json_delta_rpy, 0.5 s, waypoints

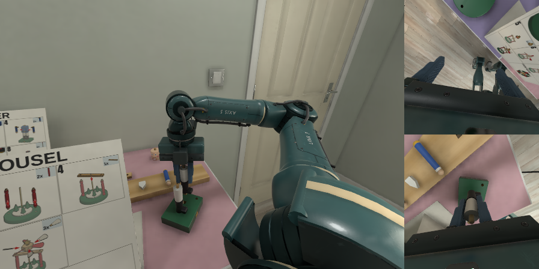R 335 -306 111, 0 0 -100, -79 -61 0, 23. L 429 307 278, 0 0 -100, 0 -100 0, 110. Base. Head -52 25. Camera 86 -72 403, 56 -71 -42, -78 -62 0

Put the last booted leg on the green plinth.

{"right": {"position": {"x": -1.5, "y": 5.9, "z": -11.2}, "grip": 0.00}, "left": {"position": {"x": 0.0, "y": 0.1, "z": 0.0}}}
